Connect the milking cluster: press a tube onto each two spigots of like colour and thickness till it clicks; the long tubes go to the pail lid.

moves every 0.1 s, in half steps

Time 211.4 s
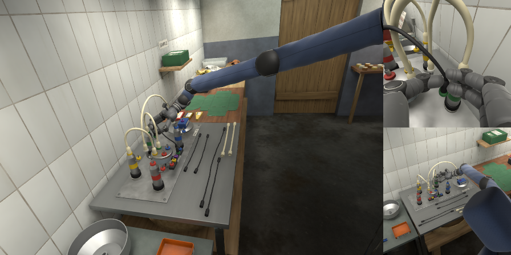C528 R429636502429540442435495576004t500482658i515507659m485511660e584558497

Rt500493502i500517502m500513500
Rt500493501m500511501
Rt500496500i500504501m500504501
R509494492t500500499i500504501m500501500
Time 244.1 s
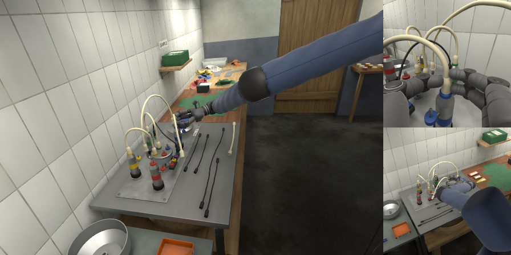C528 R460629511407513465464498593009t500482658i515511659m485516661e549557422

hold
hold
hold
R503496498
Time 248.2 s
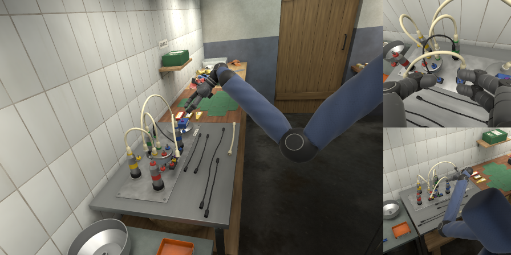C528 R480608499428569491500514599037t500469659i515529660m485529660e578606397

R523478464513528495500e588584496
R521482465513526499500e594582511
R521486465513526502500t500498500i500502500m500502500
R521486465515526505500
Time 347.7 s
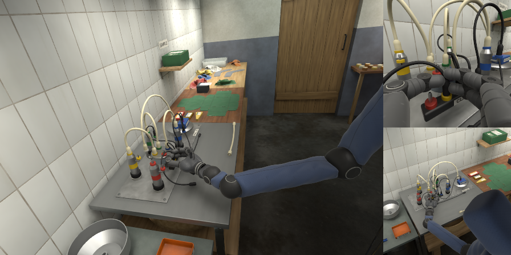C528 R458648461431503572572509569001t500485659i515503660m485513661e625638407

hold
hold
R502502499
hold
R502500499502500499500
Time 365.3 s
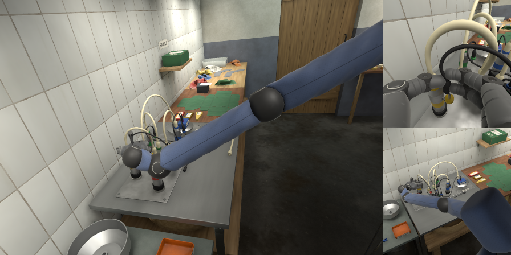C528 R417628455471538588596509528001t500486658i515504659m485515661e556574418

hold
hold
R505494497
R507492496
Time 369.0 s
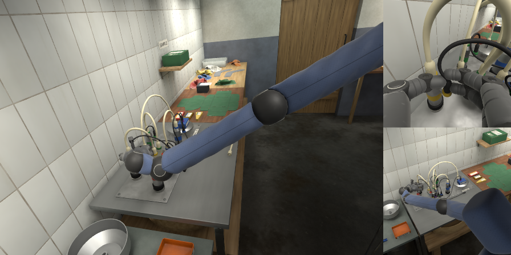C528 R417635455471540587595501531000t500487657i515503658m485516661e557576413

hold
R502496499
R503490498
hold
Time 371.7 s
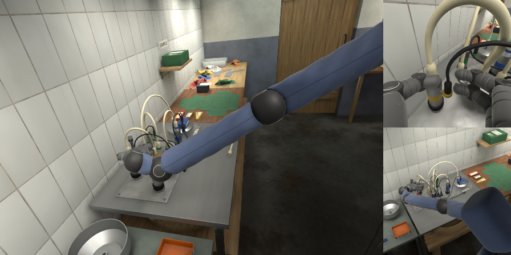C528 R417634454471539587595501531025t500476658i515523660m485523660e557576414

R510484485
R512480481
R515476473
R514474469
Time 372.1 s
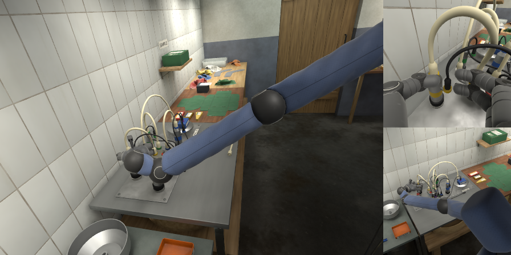C528 R419631450470540587595501532025t500476658i515523660m485523660e557576416

R514474471503496498500
R515470471505490497500
R521466468505486497500e511508551
R529460465506482494500
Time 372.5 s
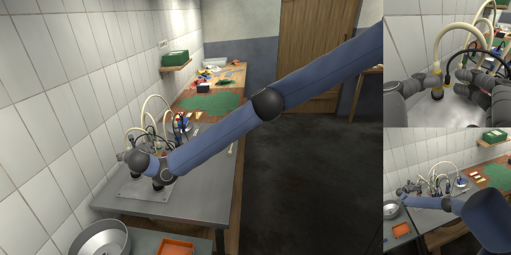C528 R422626443464538585592498540025t500476658i515523660m485523660e559577424

R535458469509478492500
R540456473511474491500
R546460483513472490500
R552464498512470489500
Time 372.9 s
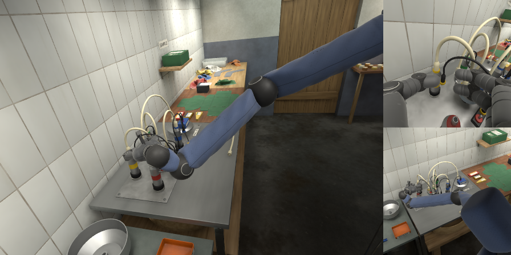C528 R430619438450534579582488557025t500476658i515523660m485523660e561573446

R558472513514470488500
R561476527515468487500
R564482535515468487500
R564486544517468486500t500499500i500501500m500501500
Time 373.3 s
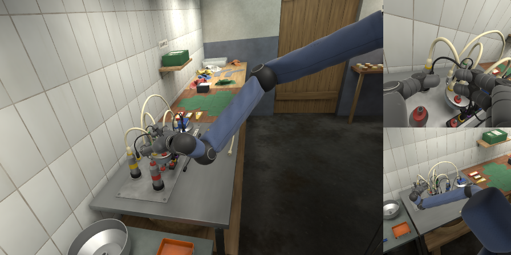C528 R442616445436533569565474572025t500476658i515523660m485523660e570567472

R565490550517468486500e594522617
R567494556517470486500e609528615
R568496558517470486500e620532609
R565500557519470485500m500501500e624530600
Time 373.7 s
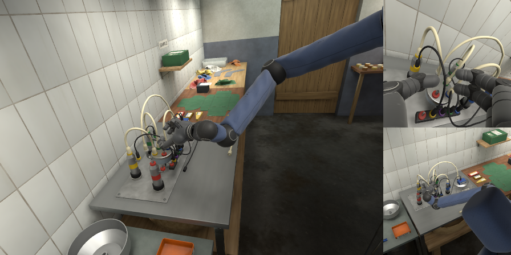C528 R454617455427533560547460579026t500475658i515524660m485524660e590569496

R560502558517472486500e623522591
R558502557516476484500
R558504557514476485500
R549504546514480488500
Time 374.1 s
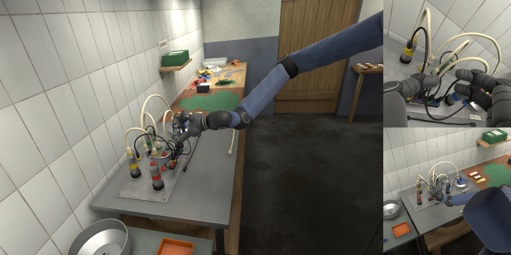C528 R467618469420536549524445580027t500475658i515524660m485524660e613570514

R528502525508488493500
hold
hold
hold
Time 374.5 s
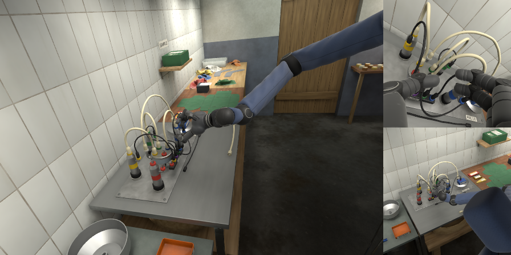C528 R469619471419536547521443580027t500475658i515524660m485524660e619569519

R505496497
R507496501
R522500518504494495500
R542506541511486487500e561468546
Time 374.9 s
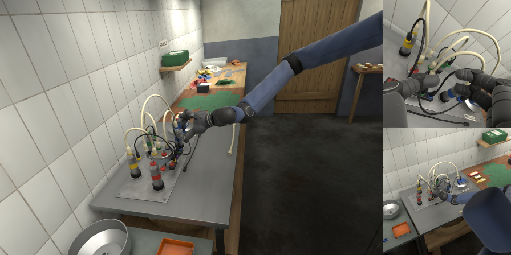C528 R472620474419537545517441579027t500475658i515524660m485524660e622568520

R556508558513480483500e576446560
R560510560512480481500e572434558
R561512562513480479500
R559514563514480476500
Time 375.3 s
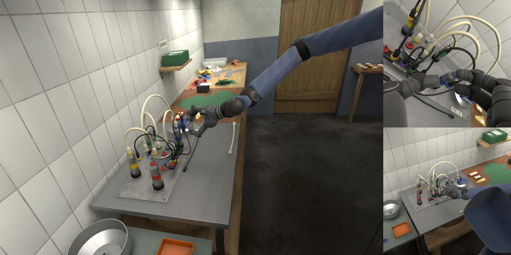C528 R484623487419544538497432573027t500475658i515524660m485524660e636554532

R561518567514480476500
R562518568513482474500
R563518570512482472500
R563518570512482472500
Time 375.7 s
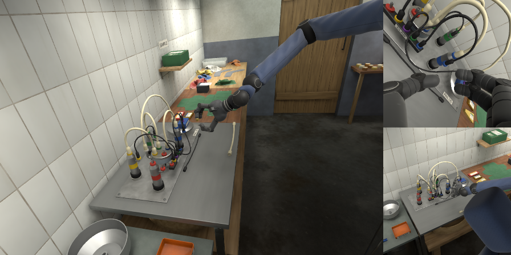C528 R497628502423555532475428564027t500475658i515524660m485524660e646535541

R566522571511482471500
R563522570510484469500
R563522570508484470500
R562524568508484470500
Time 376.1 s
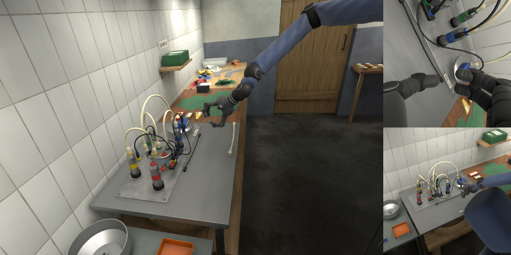C528 R510634518432568527453431554027t500475658i515524660m485524660e652517544

R562524568507484468500
R562526568505486468500
R560528569505486468500
R559530568504486466500
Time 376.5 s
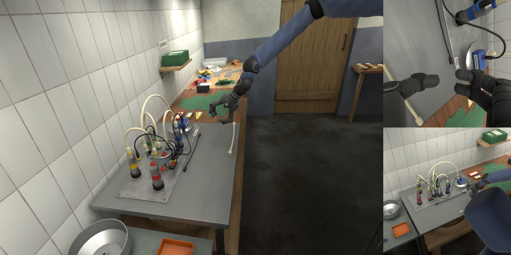C528 R523641532446581524432442545027t500475658i515524660m485524660e655507545

R559530568502486467500
R559532568502486467500
R558534566501486465500
R557534564499486466500
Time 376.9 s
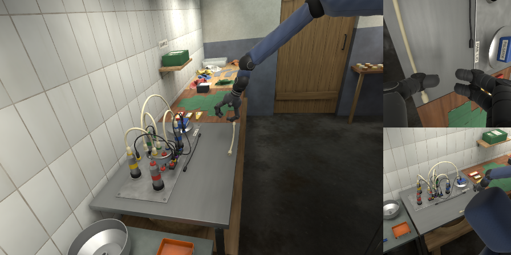C528 R536649547465592519416460536027t500475658i515524660m485524660e655505545

R553536562499486466500
R551538561499486466500
R548538556497486467500
R542538550498486469500
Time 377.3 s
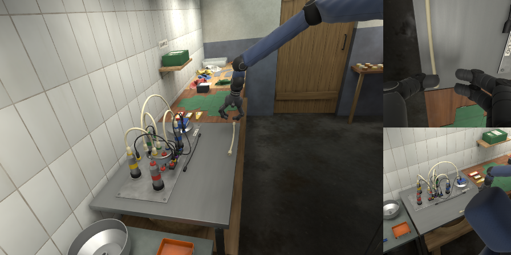C528 R546658560486598515405482527027t500475658i515524660m485524660e653513544

R533536539499488473500
R526532529499490478500
R518526520501492481500
R511520512501492486500
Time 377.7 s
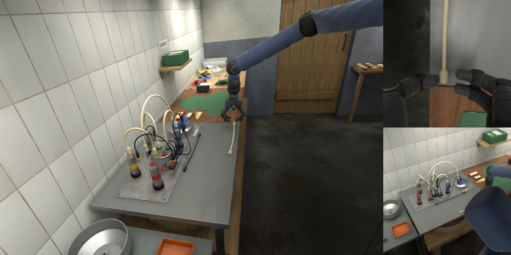C528 R551665566500599512402497520027t500475658i515524660m485524660e648526543

R505512504501496490500
hold
hold
hold
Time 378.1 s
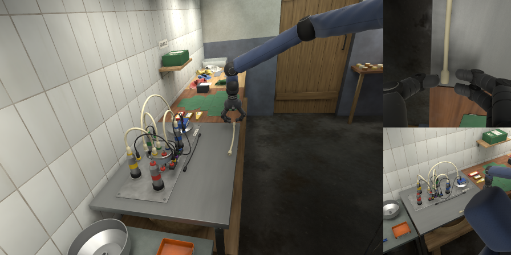C528 R552667567503599513402500519027t500475658i515524660m485524660e646531541

hold
hold
R499498498
hold
hold
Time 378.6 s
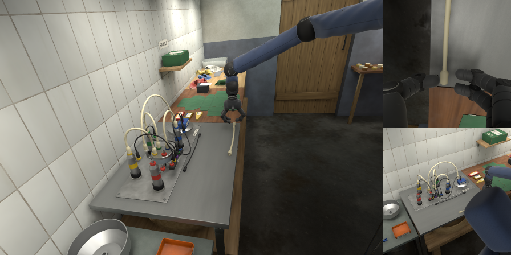C528 R551667566503599513402500519027t500475658i515524660m485524660e646531541

hold
R503498498
R505512497
R510528497501498502500
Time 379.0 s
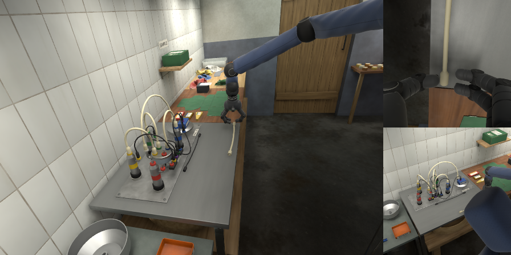C528 R551669566503599513402500519027t500475658i515524660m485524660e646532541

R508534498
R505530501
R503524501
R504518500
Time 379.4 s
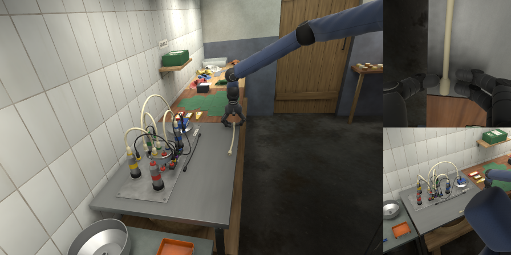C528 R552676567502599513402500518027t500475658i515524659m485524660e645536540

R504512500
R506506499502500499500t500504500i500497501m500496500
R506502499t500505501m500495500
R503500498m500495500
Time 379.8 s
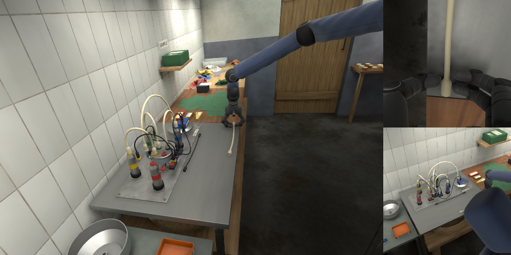C528 R552676567502599513402500518019t500479658i515521658m485521660e645537540

Rt500503501i500497502m500495500
R503500498t500498500i500497502m500495500
Ri500497502m500500499
R505498497i500497502m500501500
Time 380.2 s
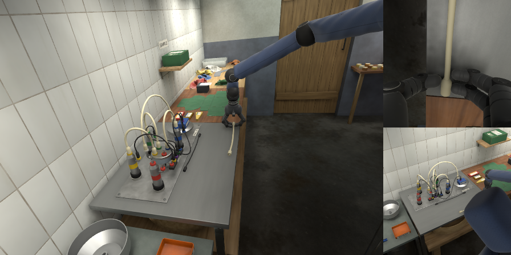C528 R552676567502599513402500518017t500478658i515517658m485518660e645537540

Ri500497502
Ri500497501
Rt500502500i500501501m500499500
Rt500504499i500501500m500497499
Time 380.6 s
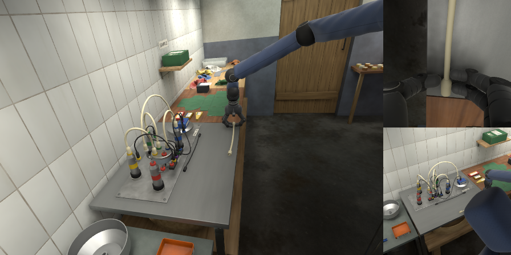C528 R552676567502599513402500518016t500478658i515514659m485519660e645537540

R504498500t500506498i500499500m500496498
Ri500498500m500495498
hold
Rt500504498
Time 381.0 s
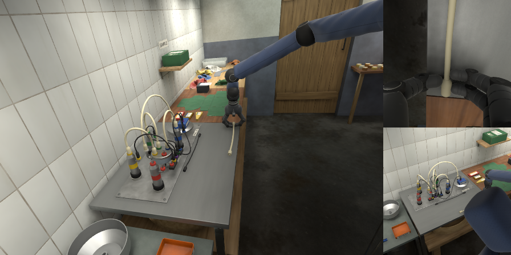C528 R552676567502599514402500518013t500480658i515514658m485517660e645537540

R503498498i500498500
hold
hold
hold
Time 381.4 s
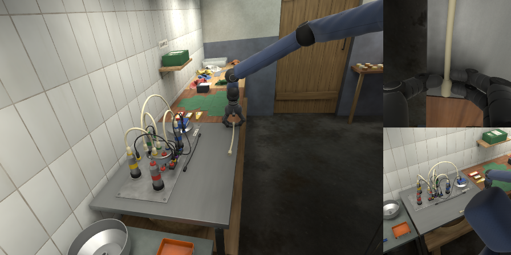C528 R552676567502599514402500518013t500481658i515514658m485517660e645537540

hold
R500488484494500501500t500508497i500495499m500493497
R493478467485500502500t500512494i500492497m500490495
R483470445478502501500t500511495
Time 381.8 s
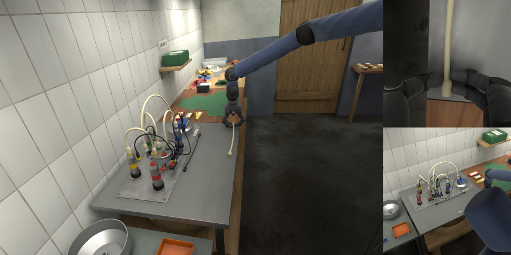C528 R551674562502600507402501518010t500482657i515513659m485517660e645536540

R474470425475502500500t500509496i500493497m500490496
R466470409475504500500t500510495i500493497
R462472402473506501500t500511494i500492496m500488495
R460472398473506501500t500512494i500491496
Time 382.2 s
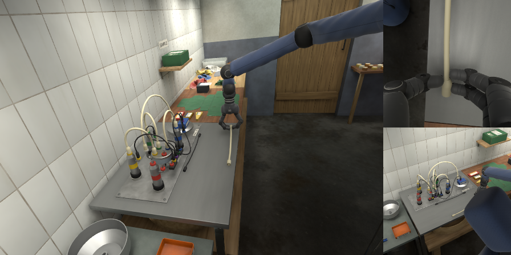C528 R543669543501599488402504521010t500483658i515513659m485517660e642538539

R460472398473506501500
R459468399473508501500
R459470399473510501500i500491495m500487494
R455468401476510502500e472524484
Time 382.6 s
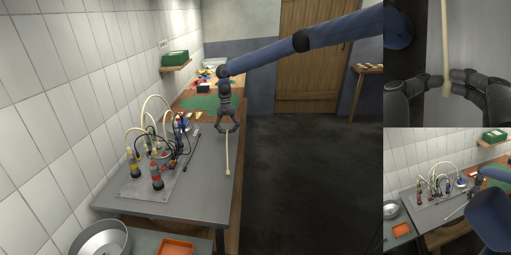C528 R535663524499596472404507526009t500483658i515512659m485517660e639544536

R454468402477510504500e474510487
R454466402477510508500
R455464404479508512500
R454464407481506515500
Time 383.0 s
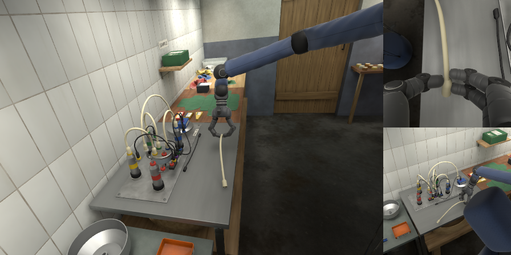C528 R523656500491590457405506532009t500483658i515512659m485517660e636545535

R453462409481506520500
R452464412481506523500
R451462413483506526500
R452462415483508526500
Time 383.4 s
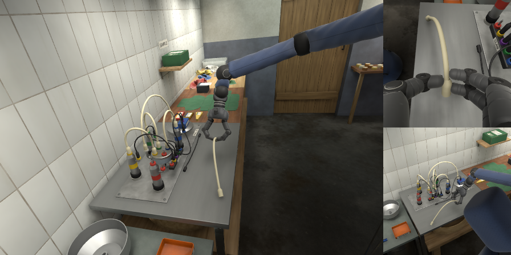C528 R512649482476581447407495535009t500483658i515512659m485517660e639547535

R451462418484508528500
R451464422484508528500
R449464423482510529500
R447462427480510530500e515554487
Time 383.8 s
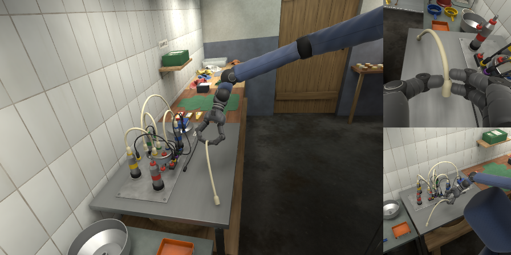C528 R501641465458568440411483542009t500483658i515512659m485517660e642552535

R445462428479512528500
R443462429479514528500
R443460431478514526500
R440462435475516526500
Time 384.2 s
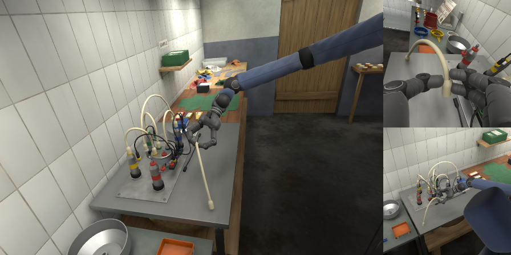C528 R488633450442550435419475553009t500483658i515512659m485517660e643565530

R437462437475518526500
R434462441473520522500
R432462445474520519500e487590441
R426462448472522516500e479588434
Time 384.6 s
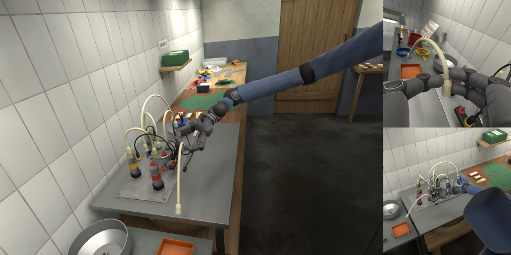C528 R475626439430531436429475566009t500483658i515512659m485517660e642583520

R423464454473524513500
R420468460473526509500
R416474470474528503500
R418480482477530499500
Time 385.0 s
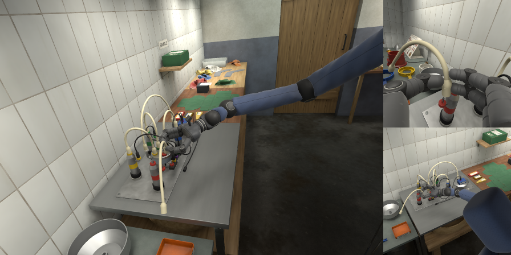C528 R454618430417515446445488583009t500483658i515512659m485517660e635600504

R425488490480530497500e458552427
R440500500484526496500
R454508503488524495500
R471516505493520495500
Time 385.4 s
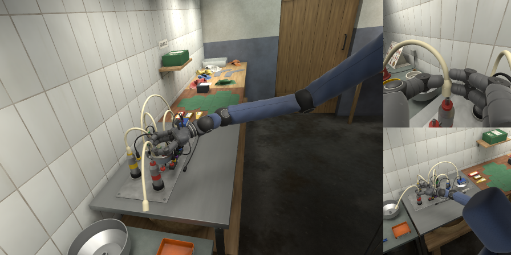C528 R442619430409513460460499591009t500483658i515512659m485517660e628608492

R483514503495516499500
R494508501t500511494i500492496m500488494
Rt500509495i500494497m500490495
Rt500506497i500496499m500493497
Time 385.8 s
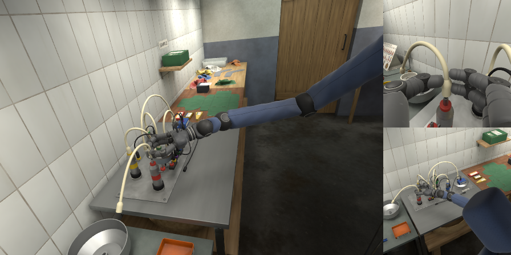C528 R440621431407512464464501593009t500483658i515512659m485517660e627612487

Rt500505498i500497499
hold
Rt500506497i500496498
hold
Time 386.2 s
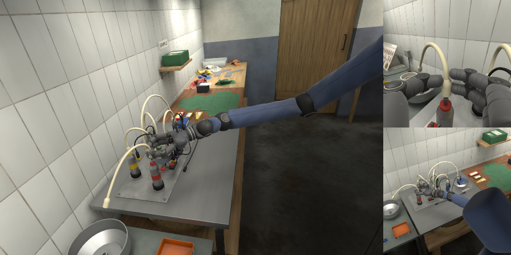C528 R440621431407512465464501593010t500482658i515513660m485517661e627612487

hold
hold
hold
hold
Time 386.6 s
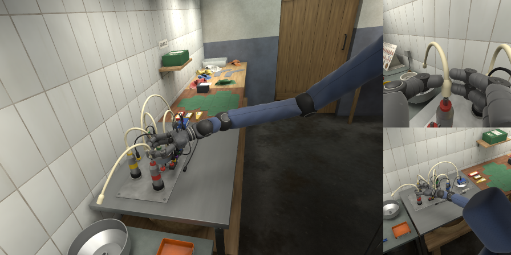C528 R440621431407512465464501593010t500482658i515513660m485517661e627612487

hold
R502498499498500501500t500509496i500494497m500491496
R502502499494500506500
R502506499493500508500
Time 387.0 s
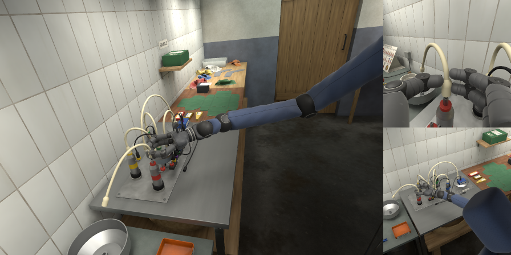C528 R440622431407509464464503593010t500482658i515512660m485517661e627612486

R502508499493502508500
R502508499497502506500
R502508496
R502506496499500503500
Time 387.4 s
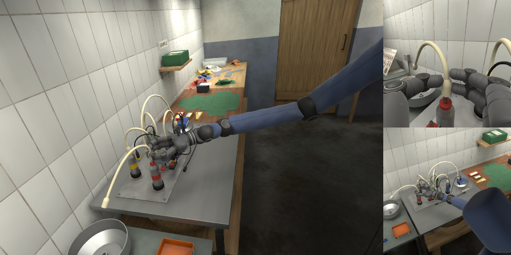C528 R439624431407505465465503594010t500482659i515512660m485517661e628615483

R503506498
R503508498
R502506499
R502508499
